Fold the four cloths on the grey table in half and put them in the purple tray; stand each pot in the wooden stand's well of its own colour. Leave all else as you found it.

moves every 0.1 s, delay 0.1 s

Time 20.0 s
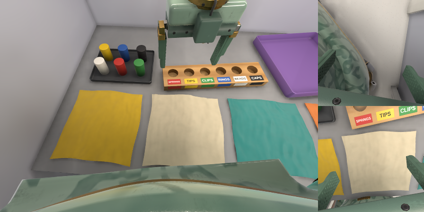C564 R517561304500600500600500508110e589510301 L440731184501600490403503525110e437604183 E496564

hold
E490497
E466488
E433477
E402466
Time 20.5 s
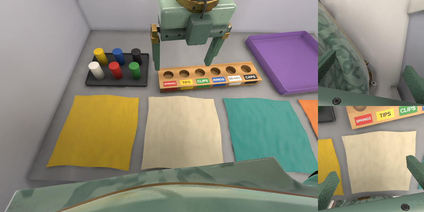C562 R508562305500600500598500520110e581511311 L447732176502600490401503513110e443605175 E489562

E382460
E379459
E392463
E422473
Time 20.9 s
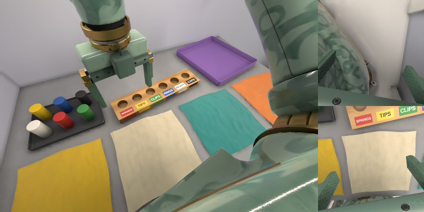C552 R472565298500600500576500565110e533514338 L481735156506600492407503463110e479608153 E460552

hold
hold
hold
hold
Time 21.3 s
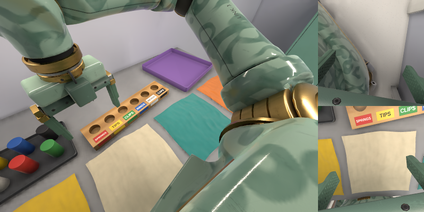C549 R463566292500600500565500576110e516515341 L492736153507600493414503450110e491609150 E451549

hold
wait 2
B499499499
B494495497
B486489494
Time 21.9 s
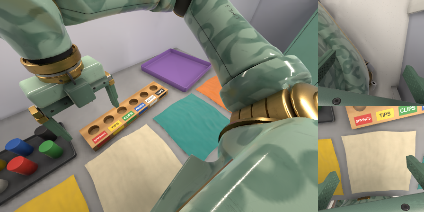C549 R463566292500600500565500576110e517515341 L493736153508599493414503450110e491609150 E451549

B479482491
B473477488
B468473486
B464471484
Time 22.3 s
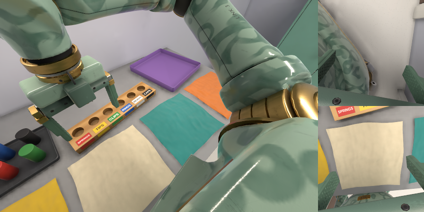C549 R463566292500600500565500576110e516515341 L493736153507599493414503450110e491609150 E451549

B461469483
B461468483
B462468483
R500500500 B464470484
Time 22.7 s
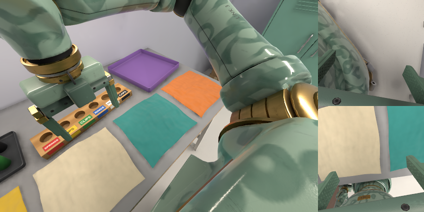C549 R463566292500600500565500576110e516515341 L492736153507600493414503450110e491609150 E451549

B467473485
B473478488
B479483491
B486488494
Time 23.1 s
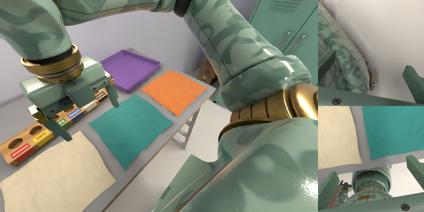C549 R463566292500600500565500576110e516515341 L492736153507600493414503450110e490609150 E451549

B493494497
hold
hold
hold
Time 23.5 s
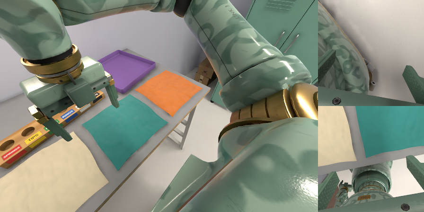C549 R463566292500600500565500576110e516515341 L493736153507600493414503450110e491609150 E451549

hold
hold
hold
R500499500 L500499500
R501495499e502495499 L499496501e501496499
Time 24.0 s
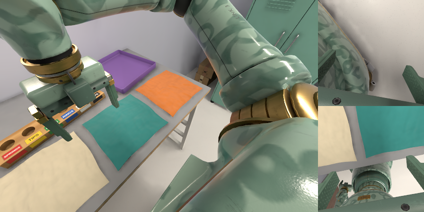C549 R463566292500600500565500576110e516515341 L492736153507600493414503450110e491609150 E451549

R501489499e503488497 L499491501e501491499
R501483499e505481495 L499485500e502486498
R501479499e506477494 L500480500e504481495
R501475500501500501500e506475493 L500476500e507477491
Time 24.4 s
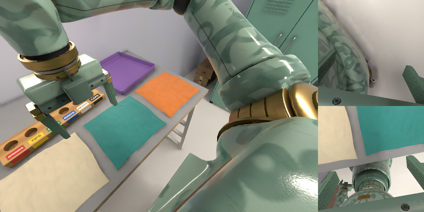C549 R461565294500600500565500576110e516514341 L489736156507600493414503450110e490609150 E451549

R501475500e506476493 L500476500501500501500e507477491
R501478500500500500500e505478494 L499479500e504480495
R500479500e505477494 L500478500500500500500e504480496
R500479500e504477494 L500478500e504480496
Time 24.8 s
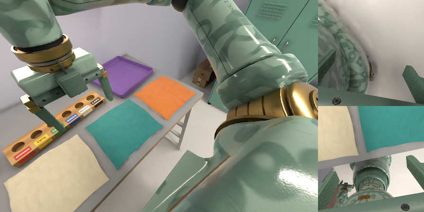C549 R458564297500600500565500576110e515512341 L486735159507600494414503450110e489609150 E451549

R500480500e504478495 L500481500e502482497
R500481500e504479495 L501481499e502482497
R500480500e504479495 L501479499e503480496
R500479500e504478495 L501478500e503480496
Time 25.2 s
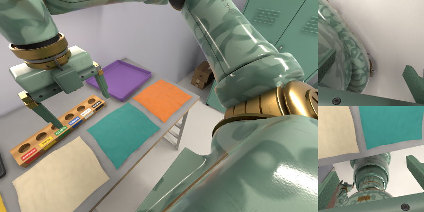C549 R455564299500600500565500576110e514512341 L483735161507600494414503450110e488609151 E451549

R500480500e503478495 L500480500e503481498
R500480500e503479495 L500480500e502481498
R500480500e503478495 L500479500e502481498
R500479500e503477495 L500479499e502480497
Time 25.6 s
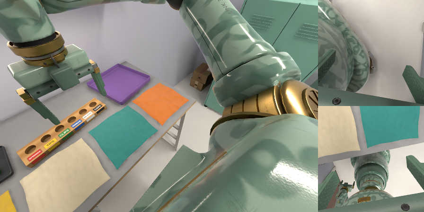C549 R452565302500600500565500576110e513512342 L481735163507600494414503450110e486610152 E451549

R500480500e503478495 L501479499e502481498
R500481501e502479496 L501480499e502481499
R500484501e502481497 L501483500e500483501
R500488500e501484497 L501487500e497487503
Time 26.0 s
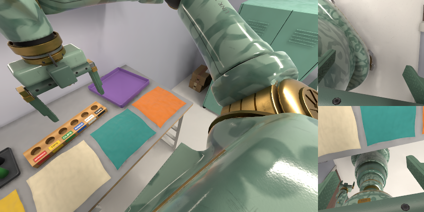C549 R449566304500600500565500576110e511512342 L479736165507600494414503450110e484611154 E451549

L501493499499500499500e498493502
R500498500500500499500
hold
hold
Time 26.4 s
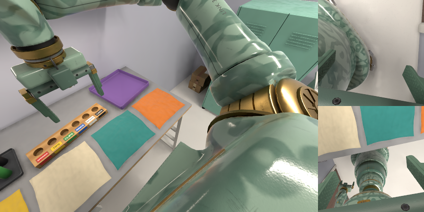C549 R449567304501600500565500576110e511512342 L478737165508599493414503450110e483612155 E451549

hold
R500499500 E503501
E520504
E549509
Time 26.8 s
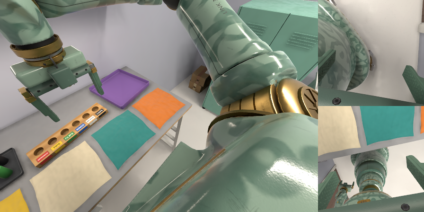C549 R450567306500600500567500574110e513512342 L477737166507599493413503451110e482612155 E453549

E583514
E611519
E626522
E625522
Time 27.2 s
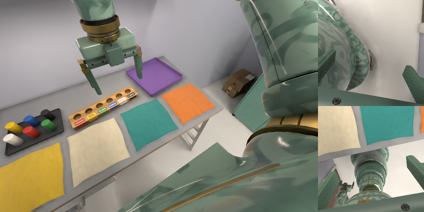C554 R485565320500600500591500541110e557510327 L453735182504599491400503491110e452610170 E477553

E608519
E577514
hold
hold
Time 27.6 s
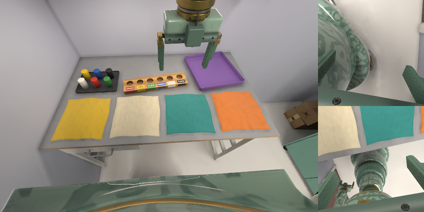C558 R520564320500600500600500503110e589509299 L437734204500599490405503530110e433609193 E499557

hold
hold
hold
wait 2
R499502501500502500500 L500496504501501500500
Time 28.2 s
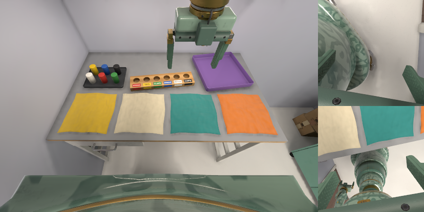C558 R522564320500600500600500501110e591509297 L437734205500599490405503532110e432609195 E500557

R497504502500503500497 L500492509501503500494
R496506503500505500500 L499489512500504500500
R495509503500506500497 L499486516500505500495
R494511504500507501500 L499482521500506499500
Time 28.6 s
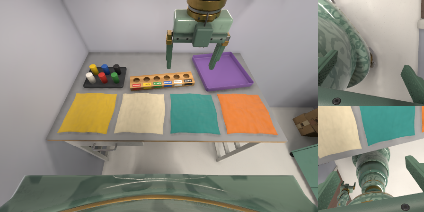C558 R521566321500600499600500495104e589511299 L437730210499600490407503536099e430607192 E500557

R492513506500509501496 L499479523500508499493
R491515507500511500500 L499476527501509500500
R491517508501512500495 L498472530501510500492
R490519507501513500500 L498469532501511499500
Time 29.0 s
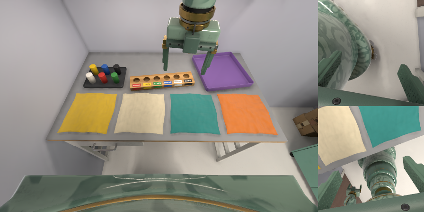C558 R517573323500600499598500480095e586515302 L436720221499600491412503547084e426604188 E500557

R490520508500514500496 L499467533501511499493
R490521508500514500500 L500465533501511499500
R491521508501514500495 L499464533501512500492
R491521507501514500500 L499464532501512500500
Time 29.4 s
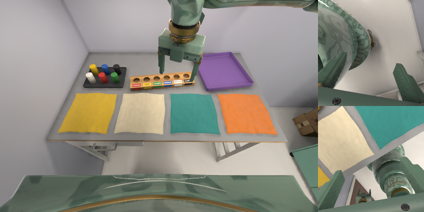C558 R513582327500600499592500460086e581521305 L436705235499600493421504561069e420602188 E500557

R491522507500514500495 L499463530501512499492
R492522506500514500500 L500461529501512499500
R492522506501515501495 L500460528501512500492
R492522506501515501500 L500460527501511500500
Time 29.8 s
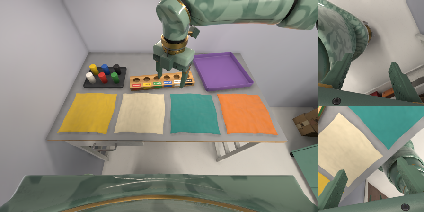C558 R509591330500600499581500441076e577528308 L435688248498600495434503575053e415602190 E500557

R493522505500514500496 L500461527500511499492
R493522506500514500500 L500461529500512499500
R493523505501515500495 L500461530501512500500
R494523505501515500500 L501462531501511500500e504513522
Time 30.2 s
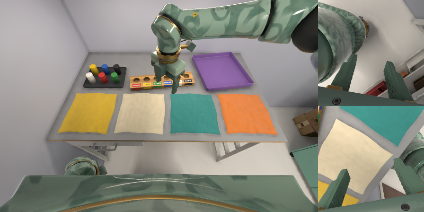C558 R505601333500600499565500424067e572535310 L435671260498600496448503585045e413605196 E500557

R495523504500515500495 L502464532501511499500
R495523503500515500500 L504465533500511499500
R495524503501515500495 L505467535500511500500
R496524504501515501500 L507473538501512500500
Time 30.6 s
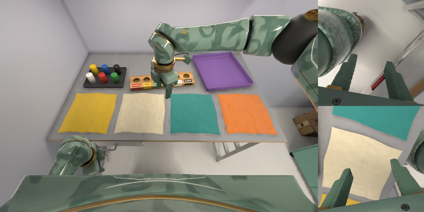C558 R503612335500600499546499411057e569542310 L437655274499600497463502593045e416612210 E500557

R497524503501515501495 L509479542501513499500e493509553
R497524502500515500500 L511485545501512499500e475499561
R497524502500516500495 L512489545501511500500e471491563
R498524501501516500500 L513492545501511499500e477487561
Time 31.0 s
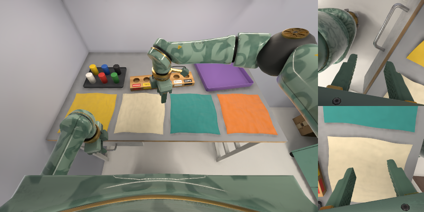C558 R501623336500600499523499403047e566551310 L441647293499600499481501598045e409613235 E500557

R499523500501514500497 L514494545501511499500e486485556
R499523500500512500500 L513495544501510499500
R500522500500510500500 L512497542501509499500
R500520499 L510500539501506499500
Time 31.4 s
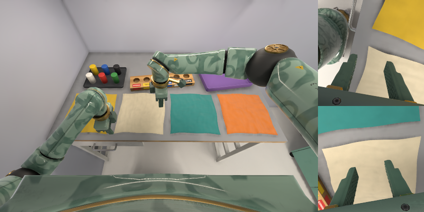C558 R501634337500600499503499400044e564558308 L446645313499600500497500600045e409608257 E500557

R500518499 L508500536
R500516499 L507501531e519498522
R500515499 L506502527
R500512500 L505503523
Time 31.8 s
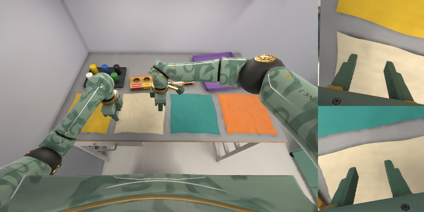C558 R501642336500600500500500400044e562563307 L450645328500600500501500600045e417606267 E500557

R500509500 L504503520
R500507499 L502502515
R501506499 L502501511
L501501506
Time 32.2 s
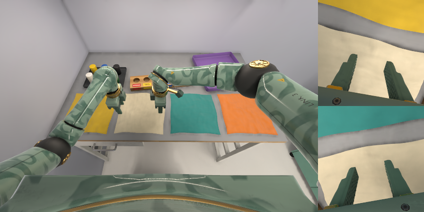C558 R501646336500600500500500400044e561565307 L451646336500600500501500600045e420604273 E500557

hold
hold
hold
hold
R500506500 L500506500
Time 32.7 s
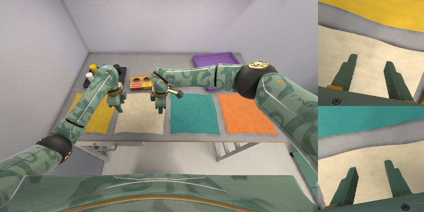C558 R501646336500600500500500400044e561565307 L451646337500600500500500600045e420604273 E500557

R500513500 L500513501
R499516499 L500516501
R500515500 L500515501
R500513500 L500513501
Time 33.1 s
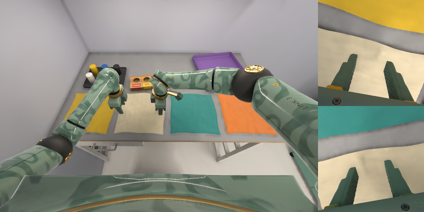C558 R501652336500600500500500400044e559569305 L451652338500600500500500600045e421605272 E500557

R500511500 L500512501
R500510499 L500510500
R500508499 L500508500
R500506500 L501506500
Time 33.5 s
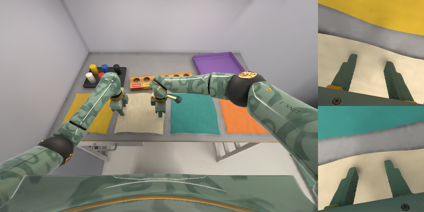C558 R501657337500600500500500400044e558572304 L451657338500600500500500600045e421605272 E500557

R500504500 L501504500
R501504500
hold
hold
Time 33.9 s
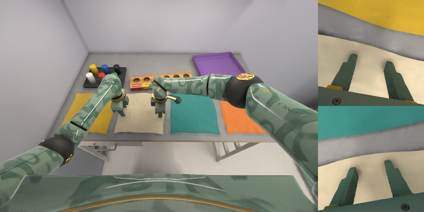C558 R501658337500600499500499400044e557572304 L451658338500600501500499600045e422605272 E500557

R501503500 L500501500
R500503500501500500493 L500502500499499500493
hold
hold
R501503500
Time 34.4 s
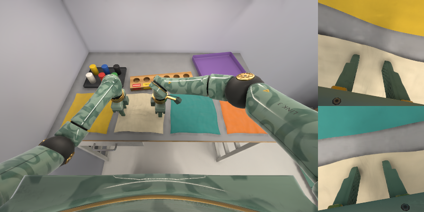C558 R500658337500600500500500400037e557572304 L451659338500600500500500600038e422605272 E500557

R501503500500501500494 L500500500500500500494
hold
hold
hold
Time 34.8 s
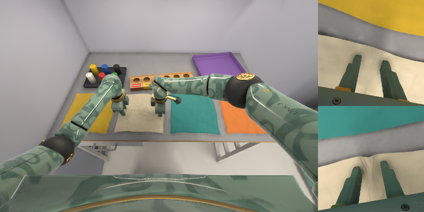C558 R500658337500600499499499400032e557572304 L451659338500600500500500600032e422605272 E500557

R501503500501500500494 L500501500500500500493
hold
L500500500
R501503501500500500500
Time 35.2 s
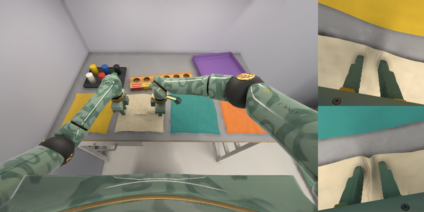C558 R500658337500600500500500400026e557572304 L451659338500600500500500600025e422605272 E500557

hold
R501503500500500500493 L500500500500500500495
hold
hold
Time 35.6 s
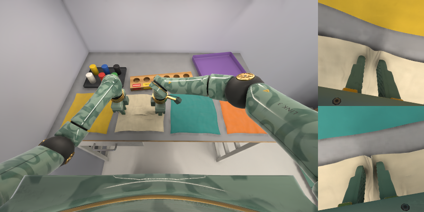C558 R500658337500600499500499400019e557572304 L451659338500600500500500600020e422605272 E500557

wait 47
R501503500501500500494 L500501500500500500493
hold
hold
L500501500500500500504
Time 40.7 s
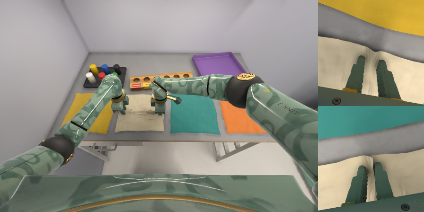C558 R500658337499600500500500400014e558572304 L451659338500600500500500600020e422605272 E500557

hold
L499501500
hold
hold
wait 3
